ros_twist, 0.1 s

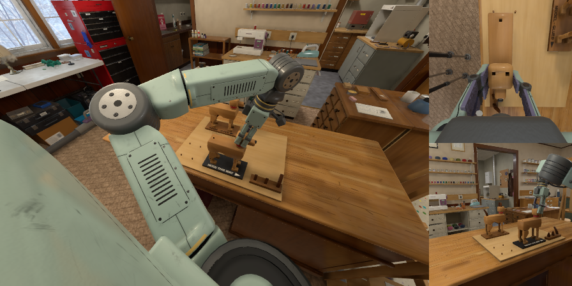R 613 175 219, -5 26 -96, 98 19 0, 43. Base. Head 34 45. Camera 223 45 581, 59 39 -70, 56 -83 0

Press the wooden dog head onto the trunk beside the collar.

twist: {linear: {x: 0.006, y: -0.007, z: 0.010}, angular: {x: 0.00, y: 0.00, z: 0.00}}
gripper: {position: 0.053}
cmd_vel: {linear: {x: 0.000, y: 0.000}, angular: {z: 0.00}}
head: {pan: 0.00, tilt: 0.00}
